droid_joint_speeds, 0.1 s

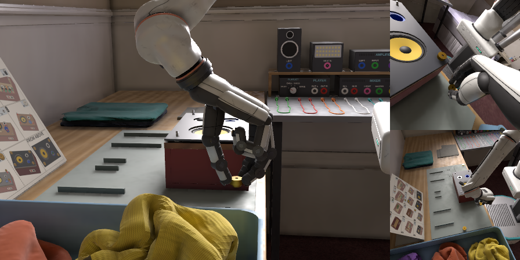R joints -30 36 101 -28 95 151, 431 190 70, 0 1 -100, -87 -50 0, 15, tips 21 46 176, 34 84 179, 9 83 178, -14 58 86, -30 57 78. Torso joints 515. Base. Camera 257 999 347, 29 -93 -23, -96 -29 -2

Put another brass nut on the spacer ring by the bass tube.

[0.02, -0.48, 0.11, -0.49, 0.46, -0.58, 0.99, 0.000, 0.000, 0.000, 0.000, 0.000, 0.000, 0.000, 0.000, 0.000, 0.000, 0.000, 0.000, 0.000, 0.000, 0.000, -0.001, 0.000, 0.000, 0.00]
